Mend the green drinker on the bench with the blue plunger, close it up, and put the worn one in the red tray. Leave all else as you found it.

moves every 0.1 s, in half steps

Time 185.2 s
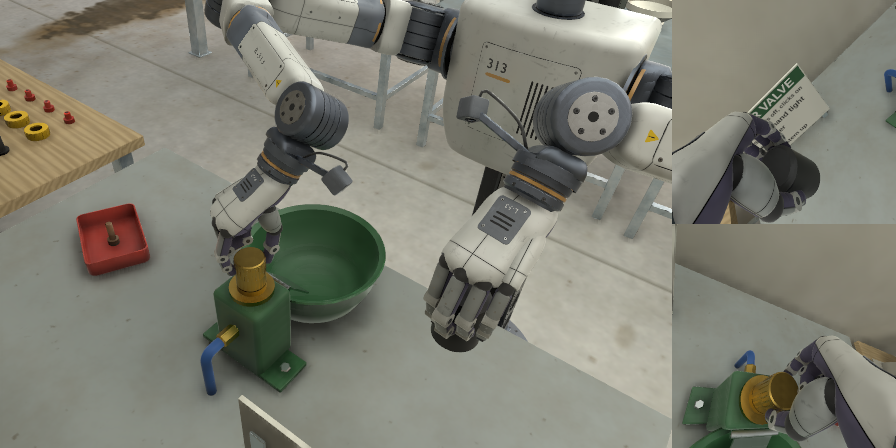C541 R478633383501600500413501451023t514521624i514572625m507544564r490541557l478541552e467572468 L540609345500600500572500569048t515487624i521425625m504424625r488432622l472430610e639575345

R503498495501616502500t504516497
R503500495501616502500t505516497m500500499r500502499e554482402
R501500496501616502500e569458408
R501498496501600504500t505514497i502485497e564462425
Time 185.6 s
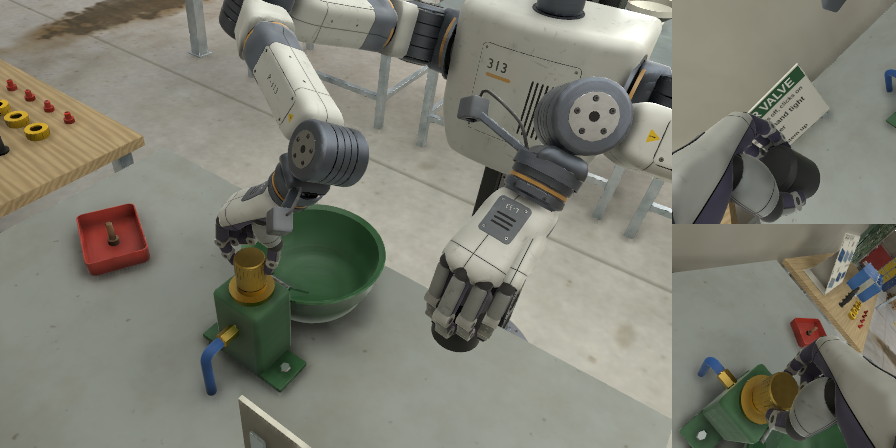C541 R478633383501600500409501541023t514521624i514572625m507545563r490543556l478542551e478567450 L540609345500600500572500569048t515487624i521425625m504424625r488432622l472430610e639576345

R500496494501558502500i502486497
Rt504512498i502487498
R497498497t504510498
R497498497499500503500t504512498i502485497
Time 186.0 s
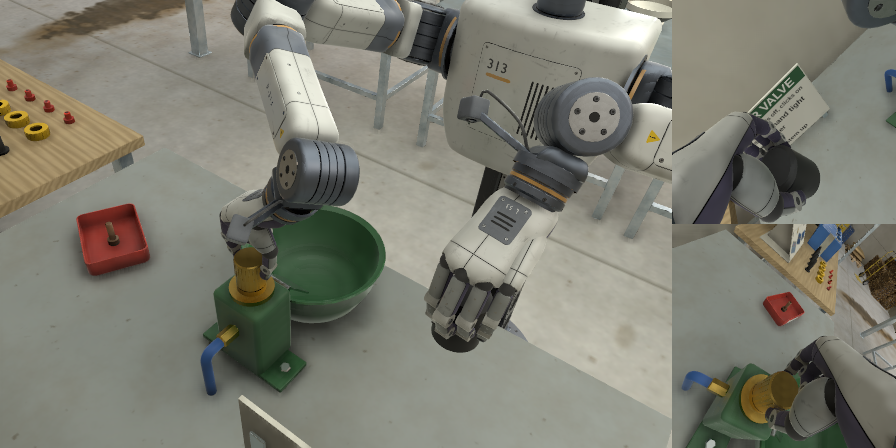C541 R478633383501600501422500563023t515521624i514573626m507545562r490543556l478542551e483566445 L540609345500600500572500569048t515487624i521425625m504424625r488432622l472430610e639576345

Rt504511498i502486497
R496498495499484503500t502507499i501492499
R496498495498440501500t500501500i500499500e484478535
R497498497498402501500t500498500i500501500
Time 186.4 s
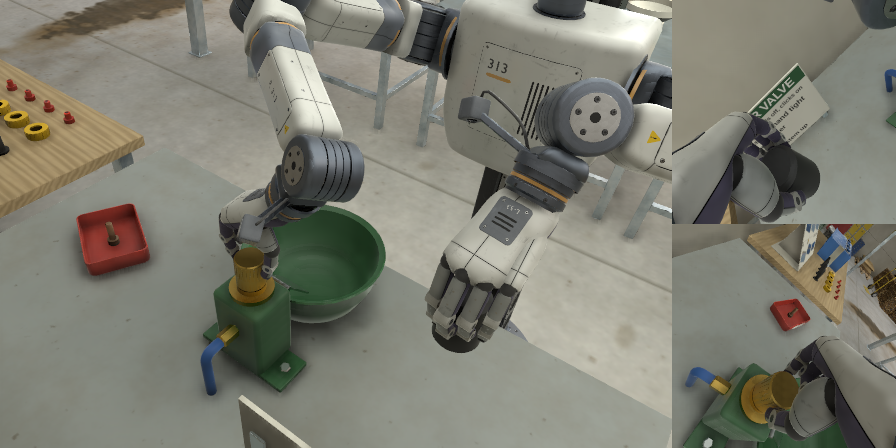C541 R478633382501600501412500548024t515521624i514574626m507545562r490543556l478542551e481564447 L540609345500600500572500569048t515487624i521425625m504424625r488432622l472430610e639576345

R497498497498386501500t500496500i500503500
R497498499498384501500t500495500i501504500m500499502r500499501l500499501e458488590
R498498501498384501500t500495500m500499506r500500503l500500503
R501500502498386501500t500498500i501501500m500498507r500499505l500499503e459510600
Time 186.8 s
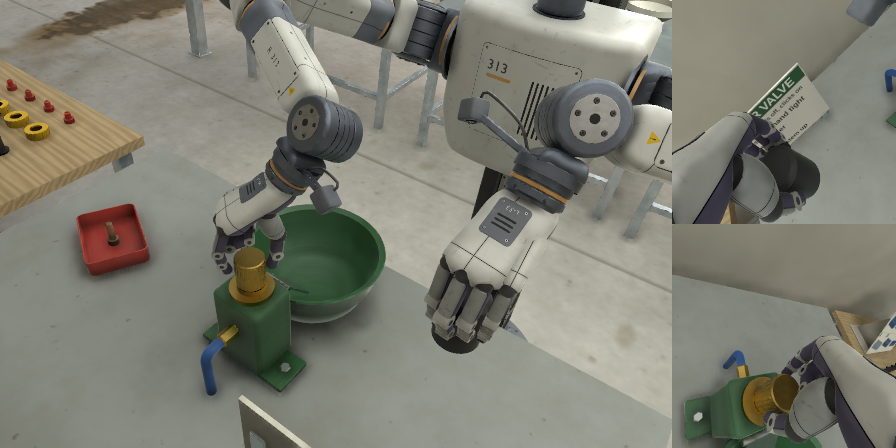C541 R478633382500600501405500469030t515516624i514578626m507544565r490543557l478541552e472562465 L540609345500600500572500569048t515487624i521425625m504424625r488432622l472430610e639576345

R501500502498384501500m500499507r500497505l501498506
R500498500498388501500m500500506r500498506
R498500501498402501500r500500503l500500503e478526568
R497500499498412501500r500500503l500500502
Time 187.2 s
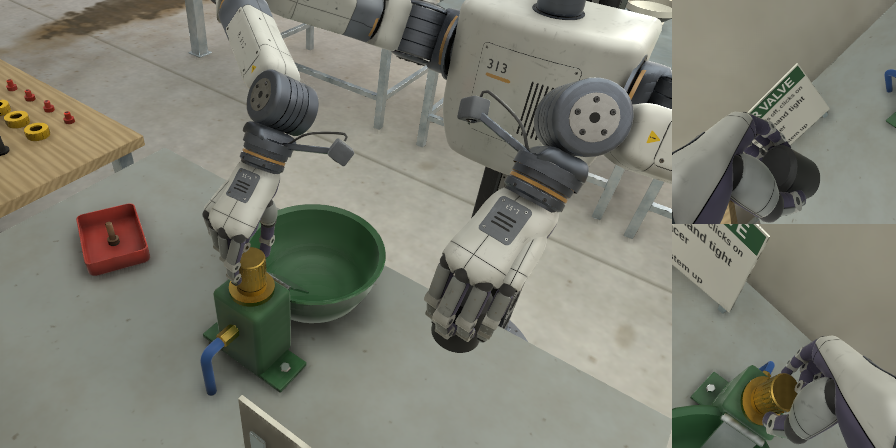C541 R478633382500600500456500410030t515516624i515578626m507543573r490541564l478539558e465567482 L540609345500600500572500569048t515487624i521425625m504424625r488432622l472430610e639575345

R500498500499420498500m500500501r500500502
R498498501499420498500
R497500499500422500500l501500501
R497502499498420501500t500505500i500494500e487572492
